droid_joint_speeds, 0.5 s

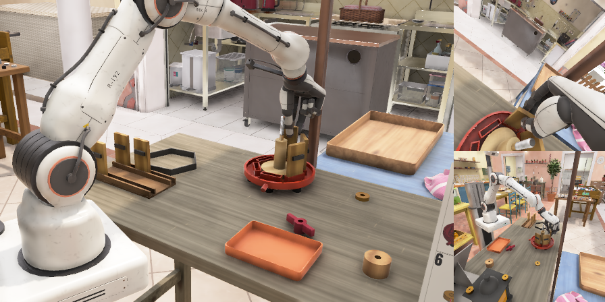R joints -5 32 82 16 37 -46, 787 133 142, 1 4 -100, 91 41 3, 7, tips 21 50 177, 34 77 179, 9 78 178, -14 61 80, -31 60 72. Torso joints 461. Base. Camera -152 -791 589, 56 74 -37, 80 -59 2

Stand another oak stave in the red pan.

[-0.01, 0.03, 0.00, -0.01, -0.04, 0.02, 1.00, 0.000, 0.000, 0.000, 0.000, 0.000, 0.000, 0.000, 0.000, 0.000, 0.000, 0.000, 0.000, 0.000, 0.000, 0.000, 0.000, 0.000, 0.000, 0.000]
